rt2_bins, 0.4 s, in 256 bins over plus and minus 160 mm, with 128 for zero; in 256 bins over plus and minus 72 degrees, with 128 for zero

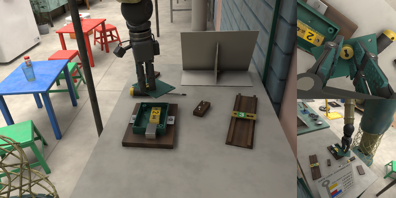R 674 27 895, 3 1 -100, -6 100 0, 23. Camera 638 -699 1276, 4 85 -52, 99 -10 -8

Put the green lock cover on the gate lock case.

0 117 73 126 127 126 62 221
